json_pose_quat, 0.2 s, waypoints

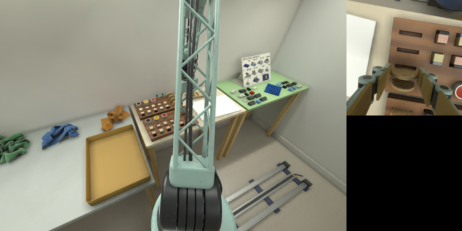R 268 -638 92, 0 -2 -100, 62 78 -2, 60. Base. Camera 15 134 738, 31 -68 -67, -91 -41 0
{"arm": {"position": [0.268, -0.638, 0.092], "rotation": [0.002, 0.331, 0.944, -0.010], "gripper": 0.060}, "base": [0.000, 0.000, 0.000]}

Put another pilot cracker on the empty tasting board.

{"arm": {"position": [0.268, -0.636, 0.088], "rotation": [0.000, 0.333, 0.943, -0.001], "gripper": 0.059}}
